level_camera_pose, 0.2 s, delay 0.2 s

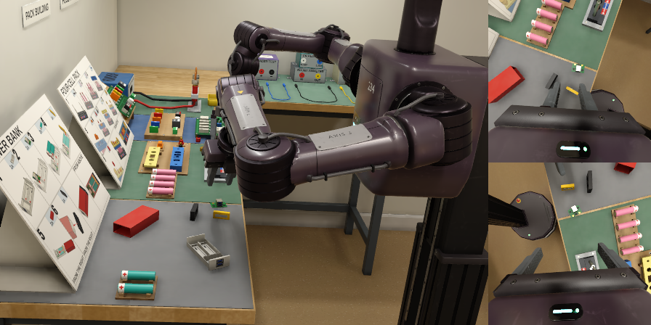R 14 507 1430, -3 96 -29, -99 0 10, 110. L -20 536 1254, -18 88 45, 95 3 32, 36. Base. Camera 639, 3 36 93, 100 -7 0
R503627607497596471401500510110 L495634564482588545595503532036 B500500500

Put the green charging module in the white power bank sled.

L495643580490594533596500528036
